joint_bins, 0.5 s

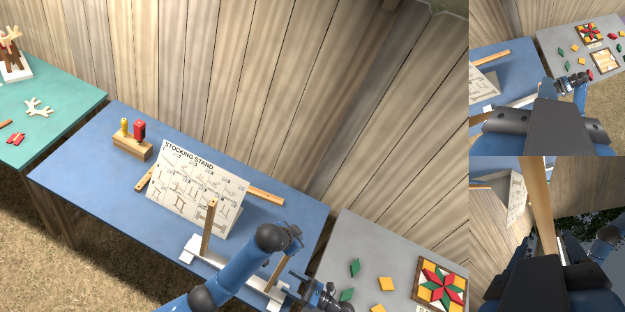R joints 35 34 80 100 -111 116, 569 -311 190, 22 98 0, -98 22 1, 66. L joints -44 83 72 -1 -110 1, 580 -262 479, 52 -47 -71, -67 -74 0, 0. Torso joints 492. Base. Camera -49 -55 1544, 64 5 -77, 25 -96 15

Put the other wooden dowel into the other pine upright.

128 128 127 128 128 127 179 128 121 132 128 132 128 1 128 128 128 128
